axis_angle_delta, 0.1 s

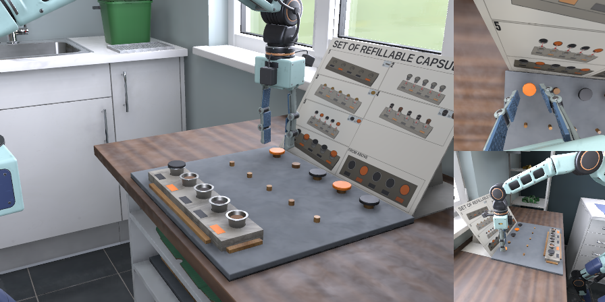R 689 47 61, 0 0 -100, 25 -97 0, 52. Camera -34 -797 424, 53 77 -34, 82 -57 0

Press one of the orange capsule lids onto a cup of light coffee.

position: 0.0 0.0 -0.3; rotation: 0.19 -0.97 -0.17 0.2
